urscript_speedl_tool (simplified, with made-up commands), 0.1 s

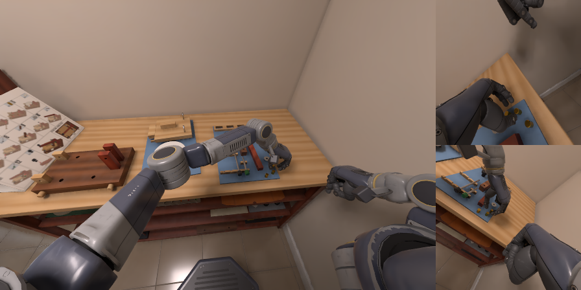R 363 442 223, 0 100 -1, -9 1 100, 0, tips 21 44 80, 17 48 124, 6 44 75, -10 40 66, -22 38 59. L 250 517 371, 0 100 0, -100 0 -9, 21, tips 15 -29 124, 24 -65 125, 6 -65 126, -10 -41 66, -21 -39 59. Base. Camera 574, 0 72 70, 100 0 0

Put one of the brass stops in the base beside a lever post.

right: speedl(in_tool([0.000, 0.000, 0.000, 0.00, 0.00, 0.00]), a=5)
right: rq_move(255)
right: set_thumb([0.000, 0.000, 0.000])
right: set_index([0.000, 0.000, 0.000])
right: set_middle([0.000, 0.000, 0.000])
right: set_ring([0.000, 0.000, 0.000])
right: set_little([0.000, 0.000, 0.000])
left: speedl(in_tool([0.000, 0.011, 0.076, -0.01, 0.00, 0.05]), a=5)
left: rq_move(199)
left: set_thumb([0.000, 0.000, 0.000])
left: set_index([0.000, 0.000, 0.000])
left: set_middle([0.000, 0.000, 0.000])
left: set_ring([0.000, 0.000, 0.000])
left: set_little([0.000, 0.000, 0.000])
set_base([0.000, 0.000, 0.00])
